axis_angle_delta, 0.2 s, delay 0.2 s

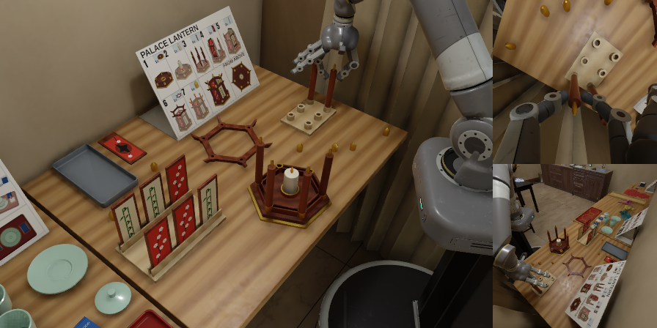R 362 -491 161, 1 0 -100, 100 1 1, 22, tips 0 -24 176, 30 125 157, 0 21 178, -30 124 157. Base. Camera 457 806 969, 10 -71 -69, -99 -16 2

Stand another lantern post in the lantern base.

position: 0.0 0.0 0.0; rotation: 0.01 -0.33 0.94 0.1; gripper: 0.2; thumb: 0.0 0.7 -0.2; index: 0.0 -0.6 0.5; middle: 0.0 -1.2 -0.4; ring: 0.0 -0.5 0.4
